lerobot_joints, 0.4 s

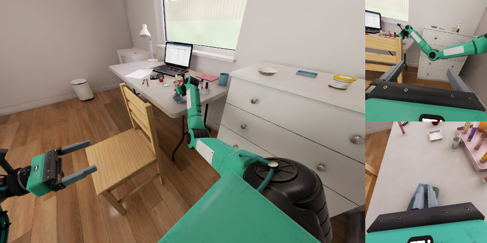R joints 56 18 27 62 15 -77 146, 823 -580 758, 76 2 -65, 2 -100 -1, 9. L joints 30 20 -19 118 -80 70 -39, 496 22 852, -3 -100 -8, -100 3 -2, 110. Torso joints 375. Camera 121 -56 1178, 60 -50 -62, -64 -77 0
{"right_j1.pos": 55.9, "right_j2.pos": 18.5, "right_j3.pos": 27.3, "right_j4.pos": 62.1, "right_j5.pos": 14.8, "right_j6.pos": -77.4, "right_j7.pos": 146.0, "right_grip.pos": 8, "left_j1.pos": 30.1, "left_j2.pos": 20.5, "left_j3.pos": -18.5, "left_j4.pos": 117.5, "left_j5.pos": -80.5, "left_j6.pos": 69.5, "left_j7.pos": -38.8, "left_grip.pos": 100, "t1.pos": 375.0}

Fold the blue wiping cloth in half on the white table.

{"right_j1.pos": 55.8, "right_j2.pos": 18.6, "right_j3.pos": 27.4, "right_j4.pos": 62.1, "right_j5.pos": 15.0, "right_j6.pos": -77.1, "right_j7.pos": 145.6, "right_grip.pos": 4, "left_j1.pos": 30.1, "left_j2.pos": 20.5, "left_j3.pos": -18.5, "left_j4.pos": 117.5, "left_j5.pos": -80.5, "left_j6.pos": 69.5, "left_j7.pos": -38.8, "left_grip.pos": 100, "t1.pos": 375.1}
